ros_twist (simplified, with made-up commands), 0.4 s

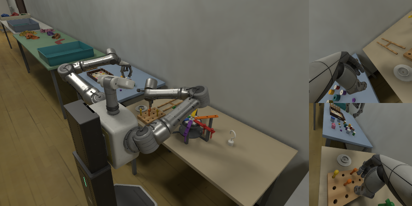R 451 185 147, 0 -1 -100, 70 72 -1, 34, tips 14 26 134, 25 76 135, 7 76 135, -11 43 71. L 472 523 247, 0 0 -100, -100 4 0, 28, tips 15 -28 134, 26 -73 136, 7 -73 135, -11 -43 71. Base. Camera -362 -841 952, 54 66 -52, 77 -64 -1

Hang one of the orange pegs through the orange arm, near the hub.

right_twist: {linear: {x: -0.011, y: 0.038, z: -0.075}, angular: {x: 0.00, y: 0.00, z: -0.03}}
right_gripper: {position: 0.034}
right_thumb: {thumb_x: 0.000, thumb_y: 0.000, thumb_z: 0.000}
right_index: {index_x: 0.000, index_y: 0.000, index_z: 0.000}
right_middle: {middle_x: 0.000, middle_y: 0.000, middle_z: 0.000}
right_ring: {ring_x: 0.000, ring_y: 0.000, ring_z: 0.000}
left_twist: {linear: {x: 0.000, y: -0.001, z: 0.000}, angular: {x: 0.00, y: 0.00, z: 0.00}}
left_gripper: {position: 0.029}
left_thumb: {thumb_x: 0.000, thumb_y: 0.000, thumb_z: 0.000}
left_index: {index_x: 0.000, index_y: 0.000, index_z: 0.000}
left_middle: {middle_x: 0.000, middle_y: 0.000, middle_z: 0.000}
left_ring: {ring_x: 0.000, ring_y: 0.000, ring_z: 0.000}
cmd_vel: {linear: {x: 0.000, y: 0.000}, angular: {z: 0.000}}
